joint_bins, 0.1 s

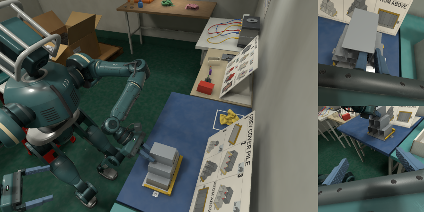R joints -32 51 47 137 -64 63 -42, 328 -252 201, 49 80 -35, 86 -52 1, 110. L joints 99 16 -104 100 -135 84 101, 572 35 154, 78 14 -61, 17 -99 0, 17. Torso joints 304. Base. Camera 824 -278 826, -39 60 -70, 86 52 -4

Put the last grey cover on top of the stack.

128 128 128 128 128 128 128 255 130 128 130 133 130 132 130 38 128 128 128 128
